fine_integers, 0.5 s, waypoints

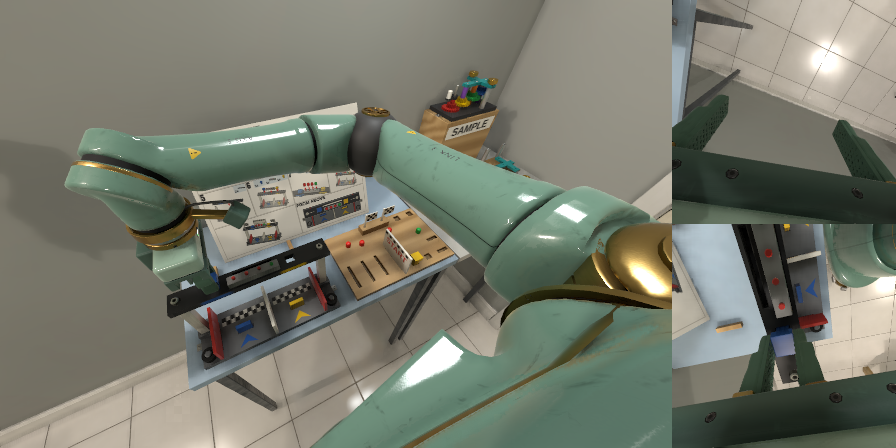R 440 6 174, 0 0 -100, -99 17 0, 21. L 475 338 249, 0 0 -100, 0 100 0, 110. Base. Camera 155 -46 532, 54 -39 -74, -58 -81 0
43976,586,17382,-20241,23971,30,2080,47456,33803,24907,3,-31404,2,11000,0,0,0

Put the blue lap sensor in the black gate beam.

44028,560,16237,-20247,23964,10,0,47445,33788,24917,2,-31410,-2,11000,0,0,0
